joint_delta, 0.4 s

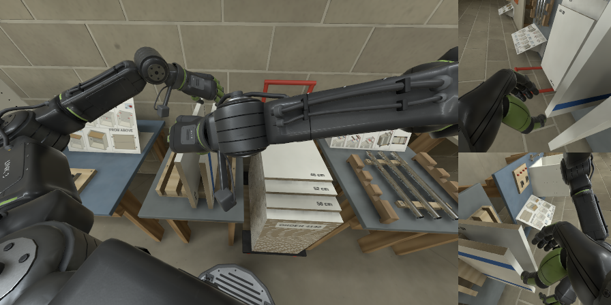R joints 120 2 -95 113 64 -43 13, 337 212 362, 66 21 -72, -31 95 0, 56, tips 15 11 124, 21 82 125, 4 82 125, -13 83 122, -27 85 109. L joints 89 67 -71 106 86 -54 -47, 556 283 362, 65 20 -73, -30 96 -1, 40, tips 14 -19 124, 21 -74 125, 4 -75 125, -12 -75 121, -27 -77 109. Torso joints 363. Base. Head 21 46. Camera 96 34 633, 65 24 -72, 35 -94 0

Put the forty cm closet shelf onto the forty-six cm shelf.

R500501500501500501500499t500500500i500501500m500500500r500499500l500499500 L500499500500499499501500t500501500i500500500m500499500r500500500l500500500 B483545502
